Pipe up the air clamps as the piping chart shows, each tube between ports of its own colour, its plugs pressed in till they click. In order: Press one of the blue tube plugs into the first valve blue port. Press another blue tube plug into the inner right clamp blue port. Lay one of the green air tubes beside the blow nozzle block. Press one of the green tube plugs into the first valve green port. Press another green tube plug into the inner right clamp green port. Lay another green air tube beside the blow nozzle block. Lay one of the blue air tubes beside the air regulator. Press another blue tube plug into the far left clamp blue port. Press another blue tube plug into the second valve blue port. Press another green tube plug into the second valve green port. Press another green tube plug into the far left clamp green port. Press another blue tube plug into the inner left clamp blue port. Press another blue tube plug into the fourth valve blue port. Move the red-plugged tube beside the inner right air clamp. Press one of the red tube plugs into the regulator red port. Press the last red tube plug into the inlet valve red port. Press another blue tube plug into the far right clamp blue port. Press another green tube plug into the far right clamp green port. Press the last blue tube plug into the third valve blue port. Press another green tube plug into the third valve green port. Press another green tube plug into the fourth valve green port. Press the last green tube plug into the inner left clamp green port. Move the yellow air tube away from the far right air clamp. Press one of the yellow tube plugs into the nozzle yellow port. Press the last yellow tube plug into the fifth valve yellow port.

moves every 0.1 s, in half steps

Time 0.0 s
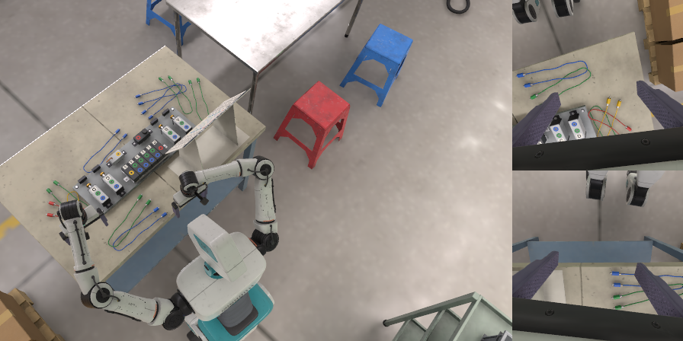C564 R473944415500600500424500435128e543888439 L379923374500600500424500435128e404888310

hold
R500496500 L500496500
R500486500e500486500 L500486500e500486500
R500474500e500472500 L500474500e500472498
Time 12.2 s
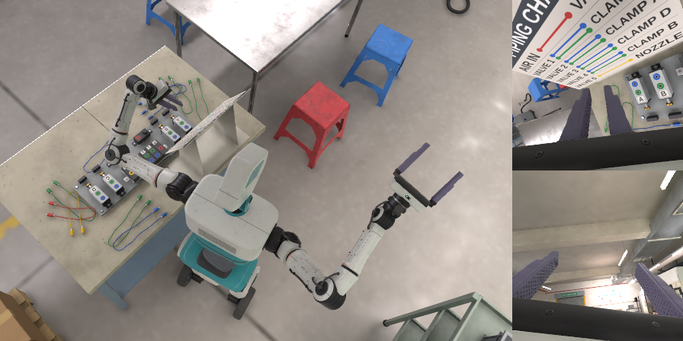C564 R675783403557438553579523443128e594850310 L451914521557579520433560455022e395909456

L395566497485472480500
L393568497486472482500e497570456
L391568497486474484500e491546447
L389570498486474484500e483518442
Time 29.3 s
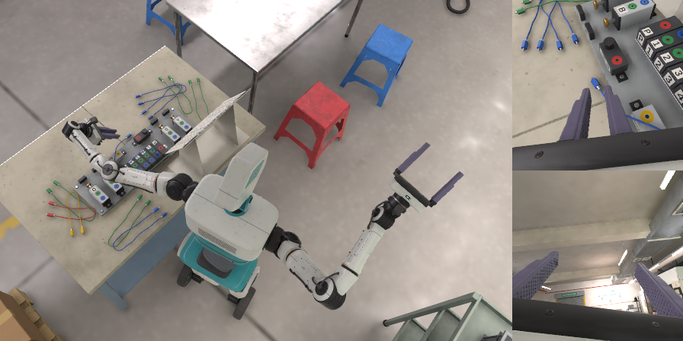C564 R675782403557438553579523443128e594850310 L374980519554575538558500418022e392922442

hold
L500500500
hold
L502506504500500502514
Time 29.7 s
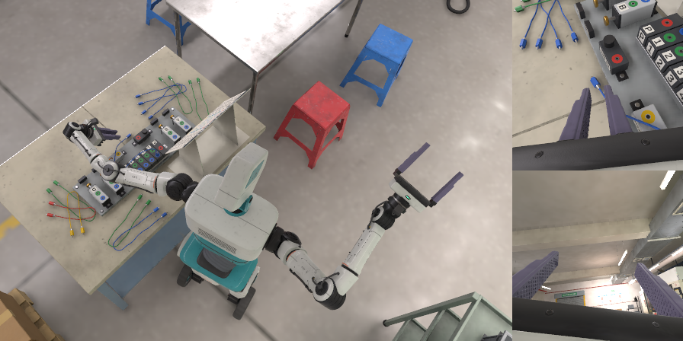C564 R675783403557438553579524443128e594850310 L375981519554575539558500418022e392923442

L516524516495500507500
L528544529491500511500
L532550532490500515500
L530548529490500515500
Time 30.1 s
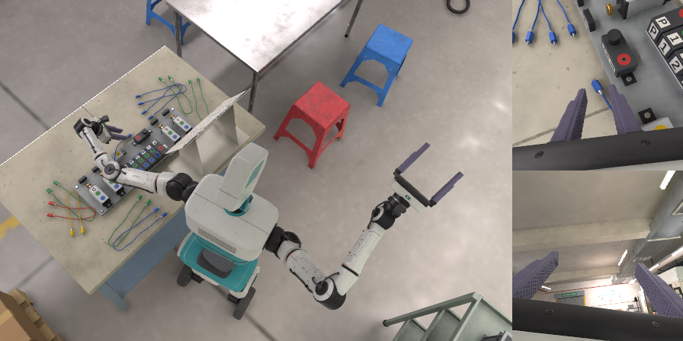C564 R675783403557438553579524443128e594850310 L381990525547582533558500418036e393925443

L525540525493500511500
L519534522495500509500
L512526513
L504520503498500502500
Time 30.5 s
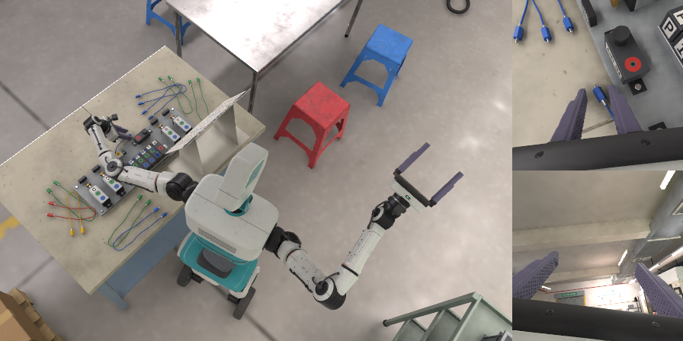C564 R675783403557438553579524443128e594850310 L384997529543585530558500418036e395927446

L500514500
L500512498
L502512498
L502508498
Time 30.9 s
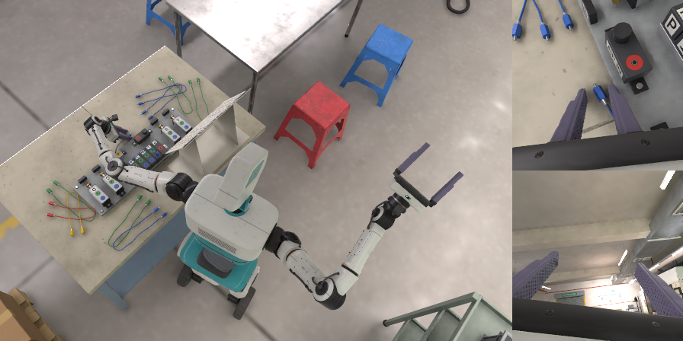C564 R675783403557438553579524443128e594850310 L384998529542585530558500418036e395927447

hold
hold
L505502493
L507500489
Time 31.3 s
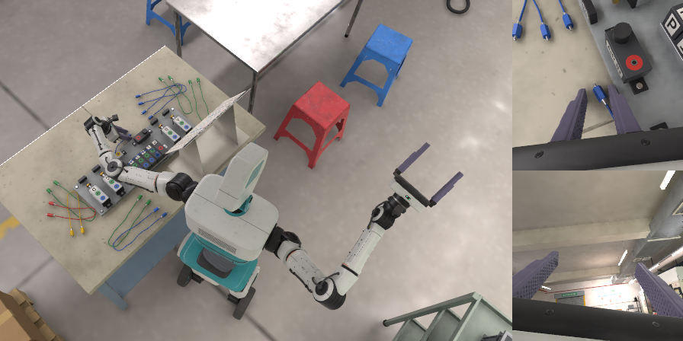C564 R675783403557438553579523443128e594850310 L384998529542585531558501419036e395927446

L507502489
L507506489
hold
hold
hold
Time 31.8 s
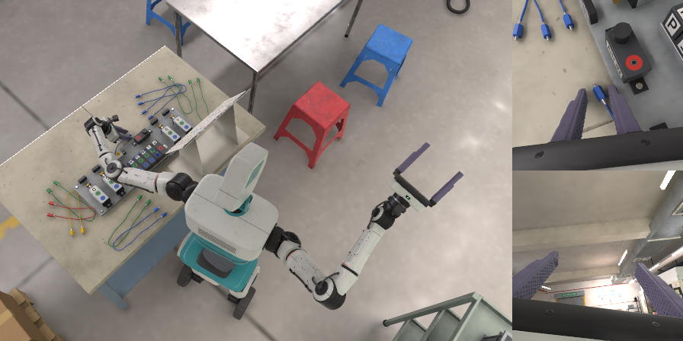C564 R675783403557438553579523443128e594850310 L384998529541585532559502419035e394928444

L510502485
L512500480
L512502480
L512506480
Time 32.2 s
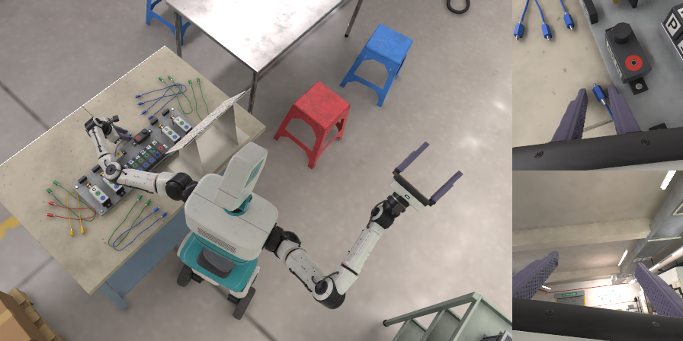C564 R675782403557438553579523443128e594850310 L384998529540585533559503420035e394928442

hold
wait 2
L512506480496506497465
hold
hold
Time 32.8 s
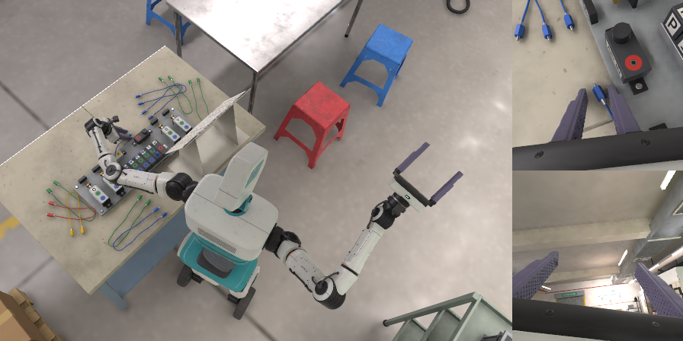C564 R675782403557438553579523443128e594850310 L384998529541585533559503419035e394928442

hold
L506506487
hold
L502506498498500498500
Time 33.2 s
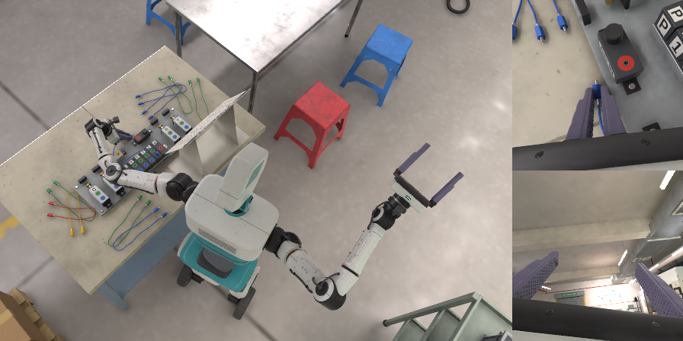C564 R675783402557438553579524443128e594850310 L385998527542585531558501418012e394928442

hold
L502492498500502500500e493490495
L502466498
L503440496512518501500
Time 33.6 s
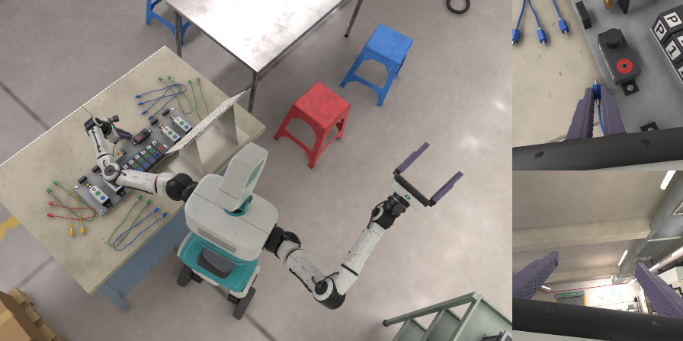C564 R675783403557438553579523443128e594850310 L386993527543585531556502417012e393927441

L509428489531542504500
L518424480543554509500
L527416471546554513500
L529412460546552514500
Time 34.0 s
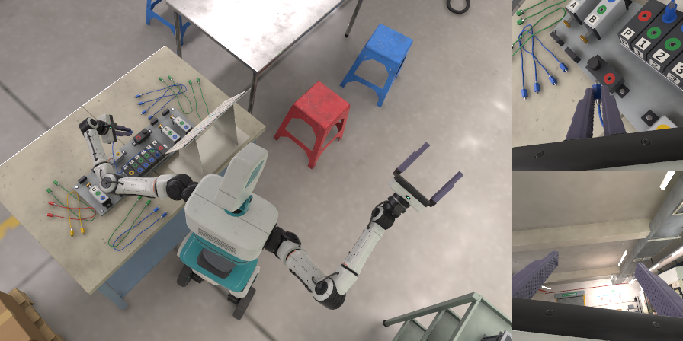C564 R675783403557438553579524443128e594850310 L390976521549578539520534408012e391929431

L526414452545548521500
L521426443546546527500e507522425
L512442432548546530500e514526418
L500462421549546534500
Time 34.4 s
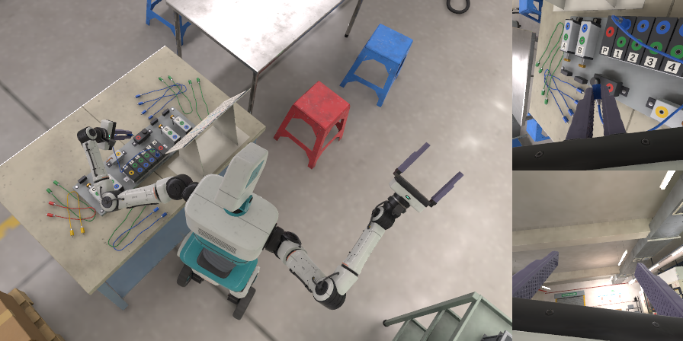C564 R675783403557438553579524443128e594850310 L393961508547573549479564426012e393934414

L490480415547544539500
L485494407544542543500
L480504404538540546500
L480506400534536546500
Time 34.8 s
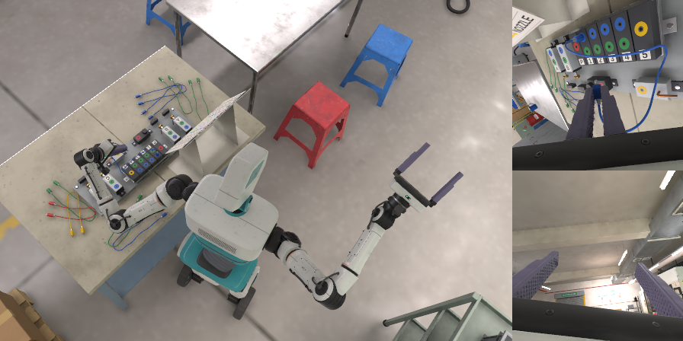C564 R675783403557438553579524443128e594850310 L389960487539571559438568460012e402943395

L479506398530534547500
L479510396526532547500
L479512398522532548500
L480516404520534550500
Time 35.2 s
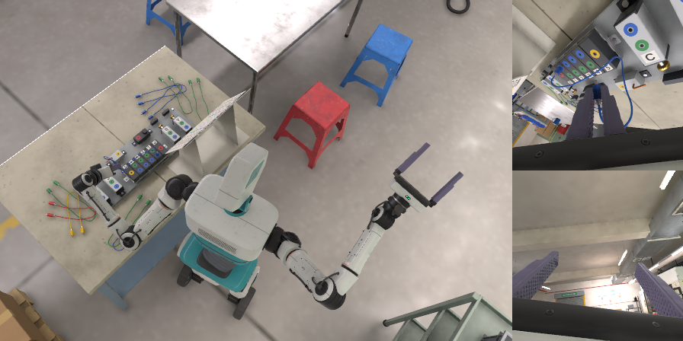C564 R675783403557438553579524443128e594850310 L385962465528571565411544490012e415947379

L483520413519538556500
L488532439515538557500
L494548470511536553500
L497554490507526539500
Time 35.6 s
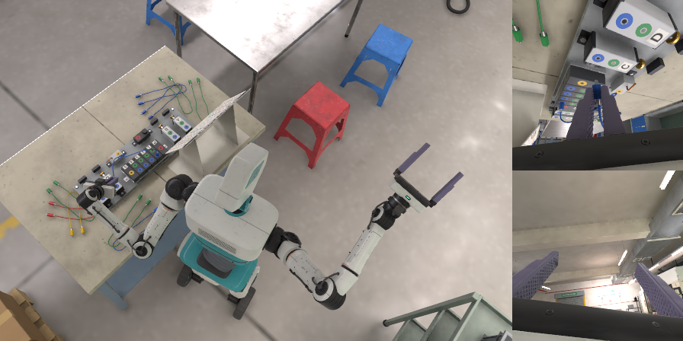C564 R675783403557438553579524443128e594850310 L383970453517573566402505519012e427951371

L498550498502512520500
L500536500
hold
hold
